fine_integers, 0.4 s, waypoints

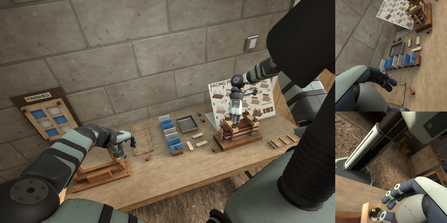R 430 -311 187, 0 1 -100, -63 78 1, 12, tips 12 27 104, 20 51 106, 5 51 105, -8 34 55. L 511 212 272, 0 0 -100, -54 84 0, 41, tips 13 -12 105, 20 -66 105, 5 -66 105, -8 -34 55. Base. Camera 30 254 779, 71 -35 -61, -52 -85 -12
43011,-31117,18668,-10458,29614,104,1166,1248,2717,10433,2016,5136,10563,521,5149,10478,-842,3369,5548,51133,21170,27231,-8752,30135,-43,4124,1271,-1241,10464,2008,-6624,10530,502,-6625,10548,-816,-3350,5535,0,0,0

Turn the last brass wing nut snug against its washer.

42990,-31173,17381,-10676,29536,68,1132,1230,2765,10451,1985,5180,10535,521,5075,10504,-845,3373,5507,51015,21008,27328,-8745,30119,-22,4140,1289,-1249,10466,1982,-6653,10527,497,-6666,10543,-817,-3356,5488,6,8,3
